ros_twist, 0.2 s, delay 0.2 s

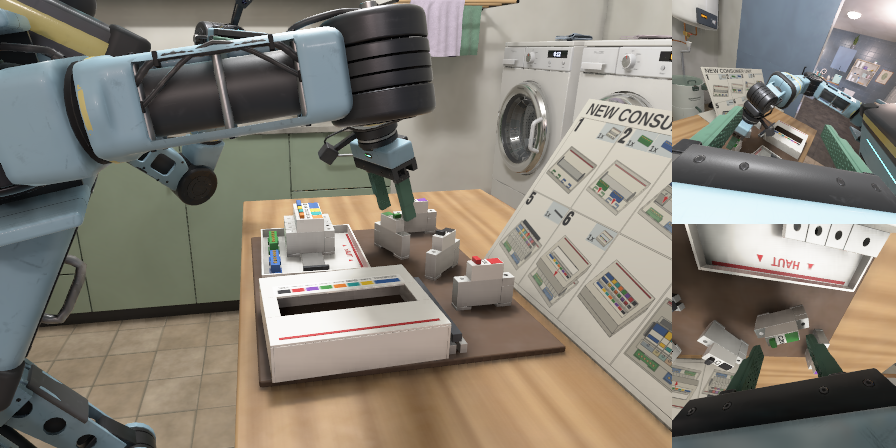R 568 -38 89, 31 4 -95, -15 99 0, 60. L 402 131 342, 25 -97 -7, -96 -25 7, 110. Base. Camera 182 -755 344, 34 88 -33, 93 -36 -1

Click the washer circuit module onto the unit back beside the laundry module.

right_twist: {linear: {x: 0.001, y: -0.001, z: -0.031}, angular: {x: 0.00, y: 0.00, z: 0.00}}
right_gripper: {position: 0.035}
left_twist: {linear: {x: 0.000, y: 0.000, z: 0.000}, angular: {x: 0.00, y: 0.00, z: 0.00}}
left_gripper: {position: 0.110}
cmd_vel: {linear: {x: 0.000, y: 0.000}, angular: {z: 0.00}}
